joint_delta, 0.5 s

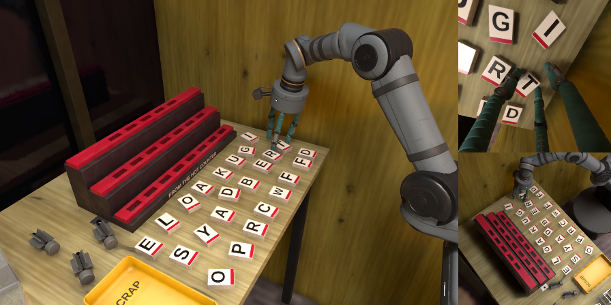R joints -4 33 36 77 -17 67 64, 637 -215 18, 16 -7 -98, 91 -37 18, 55. Torso joints 577. Base. Camera 323 637 571, 41 -72 -55, -87 -50 0

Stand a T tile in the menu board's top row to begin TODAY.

R498501501502495496505487 B500500500
